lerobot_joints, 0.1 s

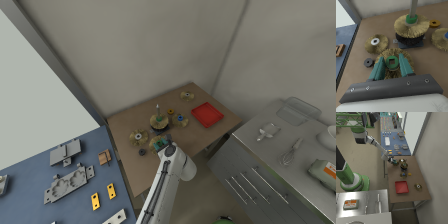R joints -85 58 125 123 9 -58 105, 757 61 72, 82 6 -57, 8 -100 0, 39. Torso joints 583. Base. Head -31 50. Camera 508 155 650, 55 -33 -77, -52 -86 0
{"j1.pos": -85.4, "j2.pos": 58.1, "j3.pos": 125.3, "j4.pos": 123.0, "j5.pos": 8.8, "j6.pos": -57.7, "j7.pos": 105.1, "grip.pos": 42, "t1.pos": 582.7, "forward.pos": 0.0, "left.pos": 0.0, "turn_left.pos": 0.0, "pan.pos": -31.0, "tilt.pos": 50.0}

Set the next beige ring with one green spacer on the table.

{"j1.pos": -85.6, "j2.pos": 55.8, "j3.pos": 127.4, "j4.pos": 118.9, "j5.pos": 12.1, "j6.pos": -55.1, "j7.pos": 103.7, "grip.pos": 36, "t1.pos": 581.5, "forward.pos": 0.0, "left.pos": 0.0, "turn_left.pos": 0.0, "pan.pos": -31.0, "tilt.pos": 49.9}
